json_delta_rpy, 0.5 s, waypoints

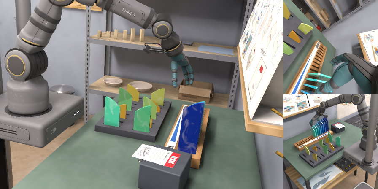R 537 189 199, 22 -19 -96, 43 90 -8, 74, tips 12 -4 105, 18 83 105, 3 82 105. Base. Camera 652 -805 498, -23 91 -34, 96 27 8

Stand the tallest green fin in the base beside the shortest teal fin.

{"arm": {"position": {"x": -60.9, "y": -20.4, "z": 12.3}, "rotation": {"roll": 4.3, "pitch": 5.2, "yaw": 34.0}, "grip": 0.91, "thumb": {"thumb_x": 0.1, "thumb_y": 0.0, "thumb_z": 0.0}, "index": {"index_x": 0.0, "index_y": -0.1, "index_z": 0.0}, "middle": {"middle_x": 0.0, "middle_y": -0.2, "middle_z": 0.0}}, "base": {"forward": 0.1, "left": 0.0, "turn_left": 0.0}}
